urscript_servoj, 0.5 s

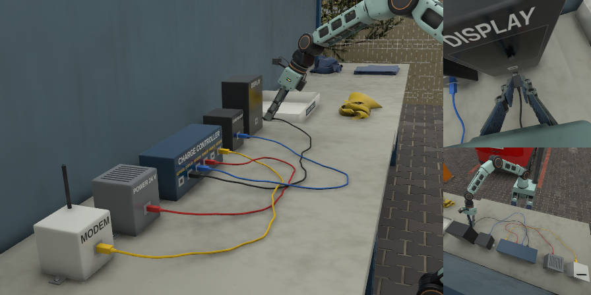R joints 37 53 14 66 7 36 -37, 719 -308 935, 50 1 -87, 1 -100 0, 20. Torso joints 348. Base. Camera 235 1278 1345, 37 -88 -31, -92 -38 -4
servoj([0.6467, 0.9299, 0.2454, 1.1512, 0.1248, 0.6270, -0.6422])
rq_move(219)
set_torso([0.348])
set_base([0.000, 0.000, 0.0000])

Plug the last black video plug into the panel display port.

servoj([0.6266, 0.9637, 0.2387, 1.1193, 0.1213, 0.6210, -0.6303])
rq_move(255)
set_base([0.000, 0.000, -0.0001])
